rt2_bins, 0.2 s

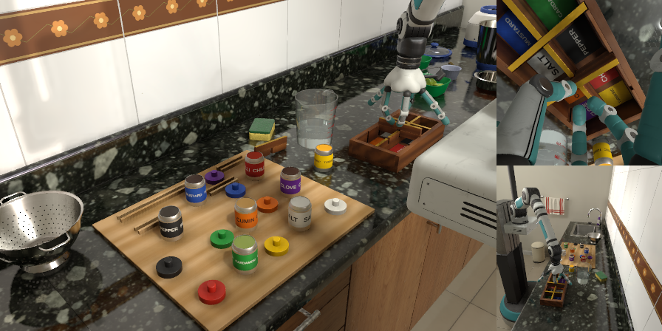R 494 -418 939, 1 3 -100, -3 100 3, 21, tips 0 -19 146, 113 -37 129, 11 15 146, -11 15 146, -109 -35 133. Base. Camera -30 664 1463, 63 -60 -50, -70 -71 -3

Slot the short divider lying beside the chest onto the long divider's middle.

0 126 131 128 131 129 128 220 128 128 128 128 128 128 128 128 128 128 128 128 126 127 125 128 128 128
